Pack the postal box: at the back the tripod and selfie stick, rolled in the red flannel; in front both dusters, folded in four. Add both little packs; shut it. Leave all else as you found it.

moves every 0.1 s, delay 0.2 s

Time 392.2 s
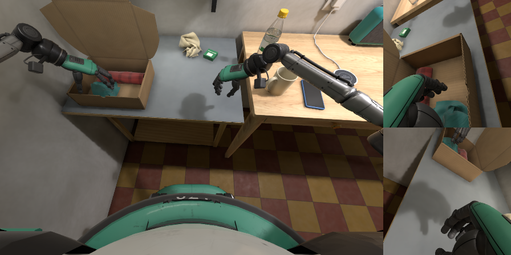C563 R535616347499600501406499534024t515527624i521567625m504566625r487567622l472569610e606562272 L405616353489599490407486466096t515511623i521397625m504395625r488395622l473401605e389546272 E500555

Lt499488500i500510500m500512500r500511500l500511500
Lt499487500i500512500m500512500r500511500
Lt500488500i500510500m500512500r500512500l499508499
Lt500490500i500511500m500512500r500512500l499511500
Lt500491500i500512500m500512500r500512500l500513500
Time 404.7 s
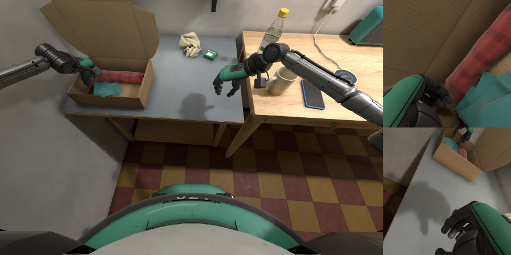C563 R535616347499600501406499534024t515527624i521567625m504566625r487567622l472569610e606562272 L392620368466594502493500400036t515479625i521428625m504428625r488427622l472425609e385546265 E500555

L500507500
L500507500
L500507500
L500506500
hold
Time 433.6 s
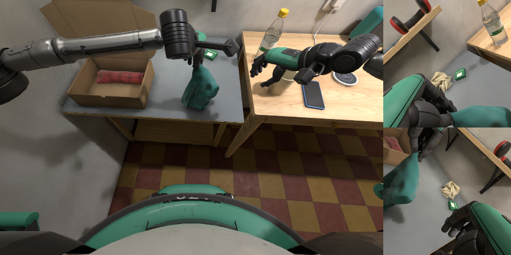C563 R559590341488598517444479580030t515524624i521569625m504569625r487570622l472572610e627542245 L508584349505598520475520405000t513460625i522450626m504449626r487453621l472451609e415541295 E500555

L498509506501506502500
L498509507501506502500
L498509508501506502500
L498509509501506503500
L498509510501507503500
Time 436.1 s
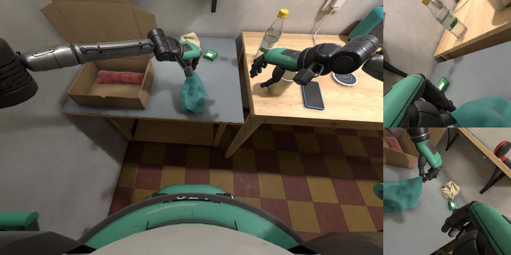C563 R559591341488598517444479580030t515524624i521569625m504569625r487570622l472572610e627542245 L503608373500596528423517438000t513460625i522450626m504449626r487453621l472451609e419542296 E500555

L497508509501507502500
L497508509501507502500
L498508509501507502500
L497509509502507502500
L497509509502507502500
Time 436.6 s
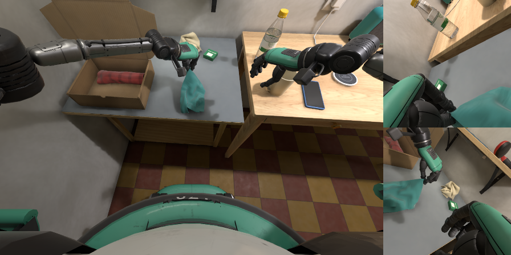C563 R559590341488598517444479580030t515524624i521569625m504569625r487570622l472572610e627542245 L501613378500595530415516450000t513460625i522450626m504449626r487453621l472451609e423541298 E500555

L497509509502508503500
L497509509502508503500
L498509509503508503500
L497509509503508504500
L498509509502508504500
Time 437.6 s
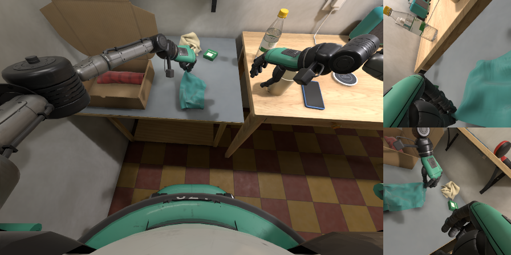C563 R559590341488598517444479580030t515524624i521569625m504569625r487570622l472572610e627542245 L499623389500593536403509477000t513460625i522450626m504449626r487453621l472451609e437554298 E500555

L500500500500501500500
hold
hold
hold
R487504497500507501500 L498497499500501501500
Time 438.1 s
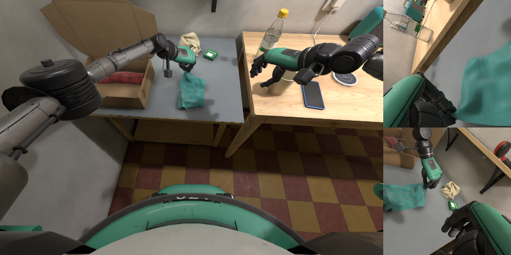C563 R559590341488598517444479580030t515524624i521569625m504569625r487570622l472572610e627542245 L498624390500593537402508481000t513460625i521450625m504449626r487453621l472451609e441555298 E500555

R474509494501514501500 L496494499
R468510493502517501500 L495493499499502501500
R468509495502518501500 L496494499499502501500
R470508496502518502500 L497494499499502501500
R471509496501517502500 L496495499499502501500
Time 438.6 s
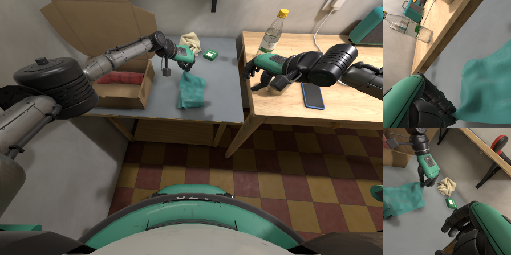C563 R550594339490598520458478588030t515524624i521569625m504569625r487570622l472572610e625547248 L497623389500593537402507483000t513460625i521450625m504449626r487453621l472451609e440554298 E500555

R471510497501517501500e475535520 L496495499499503501500
R471509497502518501500e470535521 L496495499
R472509498502518501500 L496494499499502500500
R473510498501517501500 L496495499499502501500
R473510498501517501500 L497495499499502501500
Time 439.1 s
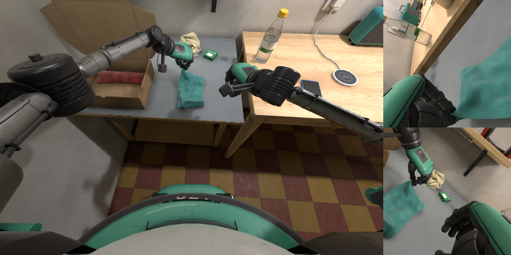C563 R534598338494597525490474596030t515524624i521569625m504569625r487570622l472572610e614566257 L495620389500594535401505487000t513460625i521450625m504449626r487453621l472451609e438553298 E500555

R474510499501517501500 L497495499499502501500
R474510500500515501500 L496494499500503501500
R473510501500513502500 L495495499500503501500
R473510502500512503500e463513512 L495495499499502501500
R473510503499512503500e463510511 L495495499499502501500
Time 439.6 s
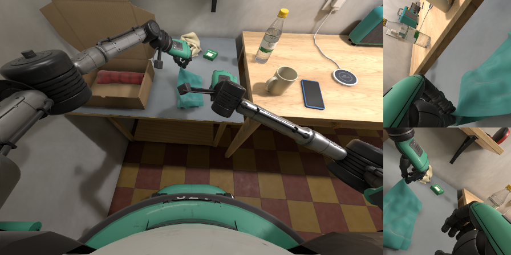C563 R521604337500596527520473594030t515524624i521569625m504569625r487570622l472572610e593581266 L493617388500594534400503491000t513460625i521450625m504449626r487453621l472451609e437551299 E500555

R472509504499512503500e462508510 L496495498499503501500
R472509505500512503500 L496495498499503501500
R473510505500512503500 L495495499499502501500
R475510505499512503500 L495495499499502501500
R477509505499512504500 L496495499499503501500
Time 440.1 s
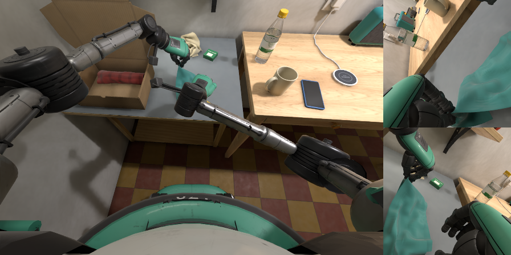C563 R506609339500596527543476587030t515524624i521569625m504569625r487570622l472572610e572587271 L491615388500594533400501496000t513460625i521450625m504449626r487453621l472451609e436550299 E500555

R479509505499512504500 L497496499
R482510504500512503500 L498496499499503500500
R484510504500512503500 L498497499499503501500
R488509503499512503500e479493506 L499497499500503501500
R493509502499511503500e487491509 L499499499500502501500
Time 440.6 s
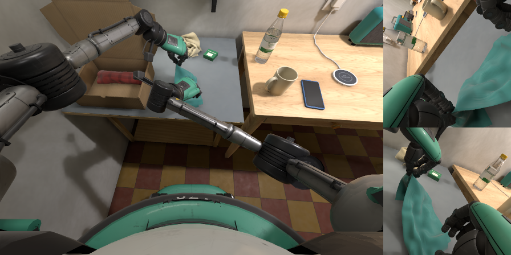C563 R494614342500597525563480575030t515524624i521569625m504569625r487570622l472572610e554588273 L489613387500595531400500500000t513460625i521450625m504449626r487453621l472451609e436549299 E500555

R497509502500507502500e494493507 L499499500
R498509502e499496504
R499509501e501497504
R499509501e502498503
R500509501e502498503
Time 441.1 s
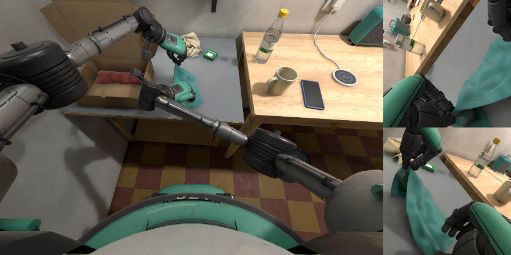C563 R490620344500597524574484565030t515524624i521569625m504569625r487570622l472572610e547584275 L488612387500595531400499503000t513460625i521450625m504449626r487453621l472451609e437548300 E500555

R500509501e501498503
R499510500e501498503
R499510500e501497503
R500509500e501497503
R500508500e501498503
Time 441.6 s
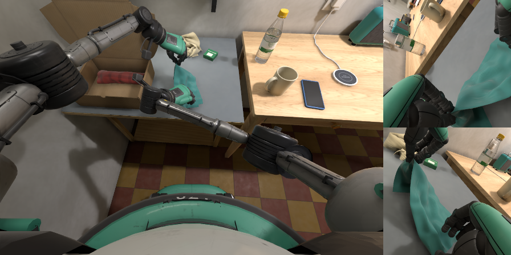C563 R489625344500597524574483565030t515524624i521569625m504569625r487570622l472572610e547583277 L488612387500595531400499503000t513460625i521450625m504449626r487453621l472451609e437548300 E500555

Re501499502
hold
hold
hold
R497500502497503501500t500502500i500498500m500497500r500496500l500497500e492494505
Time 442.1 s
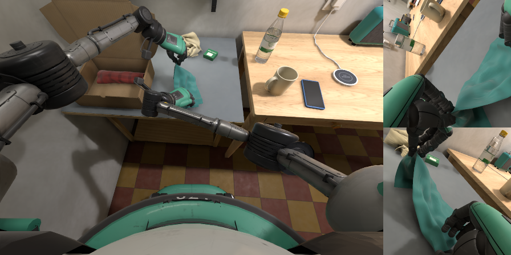C563 R489628344500597524574484565030t515524624i521569625m504569625r487570622l472572610e548582278 L488612387500595531400499503000t513460625i521450625m504449626r487453621l472451609e437548299 E500555

R493499505495507502500t500503500i500499500m500499500r500495500l500494500e485487510
R492498506494508502500t501512498i500494499m500497499r500495500e482484511
R493499505493508501500t500503500i500497500m500498500r500499500l500499500e483484510
R496499504493508501500t500508498i500495499m500497499r500497500l500497500e484484509
R498499503494507501500t499496502i500501501m500499501r500501500l500501500e488485508
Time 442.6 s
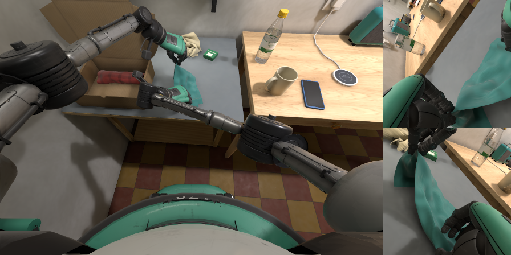C563 R487628346500598517580490559021t516531623i521566625m504567625r487565622l472567610e543578281 L488612387500595531400499503000t513460625i521450625m504449626r487453621l472451609e437548299 E500555

R499500502496504501500t500504500i500498500m500499500r500497500l500496500
R499503501t500496502i500502501m500500501r500502500l500502500e497494504
R500506501t500497500e499496503
R500506501e500497502
R500504500
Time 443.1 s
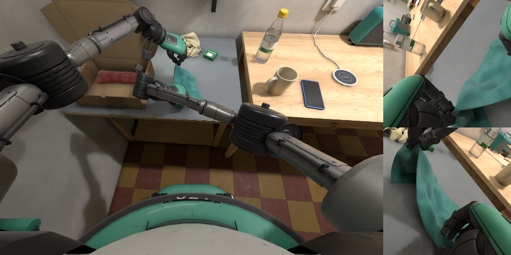C563 R486629347500599510585495552018t515531624i521564625m504565625r487564622l472566610e537572285 L488612387500595531400499503000t513460625i521450625m504449626r487453621l472451609e437548300 E500555

hold
hold
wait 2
R500501500
hold
hold
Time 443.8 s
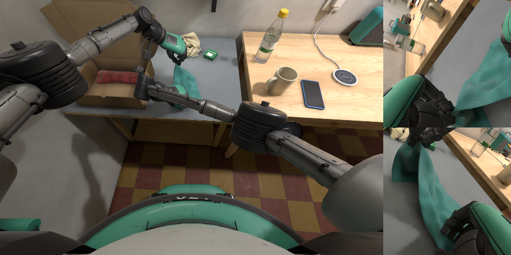C563 R486631347500599510585495552022t515528624i521565626m504565626r487566622l472568610e537571285 L488612387500595531400499503000t513460625i521450625m504449626r487453621l472451609e437548300 E500555

R500500499
R500501499
R500501500
hold
R500501500m500501500
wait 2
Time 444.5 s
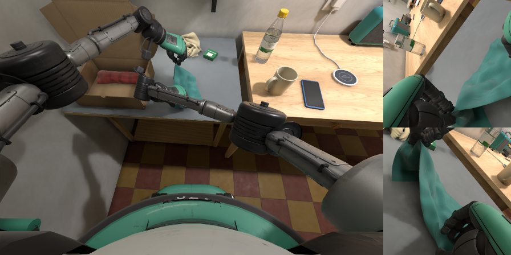C563 R486631347500599510585495552022t515528624i521565626m504565625r487566622l472568610e537571285 L488612387500595531400499503000t513460625i521450625m504449626r487453621l472451609e437548300 E500555

hold
Rt500504500i500494500m500496500r500494499l500494500
hold
Rt500504500i500494499m500495500r500494500l500494500
Rt500504500i500493499m500495500r500495500l500494500
Rt500504500m500495500r500495500l500494500
Rt500504500i500496500m500495500r500494500l501494500
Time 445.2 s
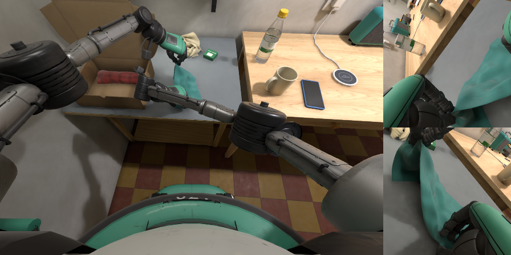C563 R486631347500599510585495553014t515532624i521559625m504561625r487560622l472561610e537571285 L488612387500595531400499503000t513460625i521450625m504449626r487453621l472451609e437548300 E500555

Rt500505500i500496500m500495500r500495500l501493500
R500500500t500505500i500496500m500495500r500495500l500494500
Rt500506500i500496500m500495500r500494500l500494499
Rt499506500i500496500m500495500r500495500
Rt499506500i500495500m500494500
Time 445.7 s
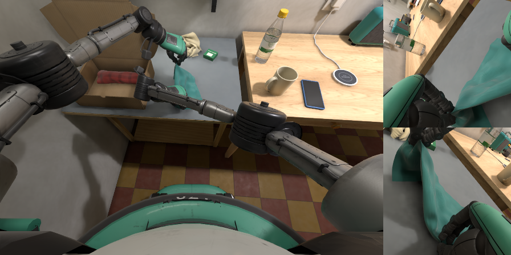C563 R486631347500599510585495553002t516537625i521553625m504555626r487552622l472551610e537571285 L488612387500595531400499503000t513460625i521450625m504449626r487453621l472451609e437548300 E500555

Rt499508499i500494498m500494499
Rt500505498i500496499m500498499
R500501500t501516494i499491497m500497498
R500500500t503528489i498487494m501495497
Rt504535485i497483492m501492496
Ri497482492
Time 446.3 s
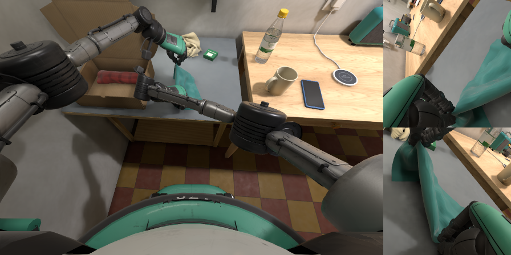C563 R486631347500599510585495553000t514538626i522550626m504549625r487547622l472549609e537571285 L488612387500595531400499503000t513460625i521450625m504449626r487453621l472451609e437548300 E500555

hold
Rt504522488
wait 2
R500501500
hold
R500500499
hold
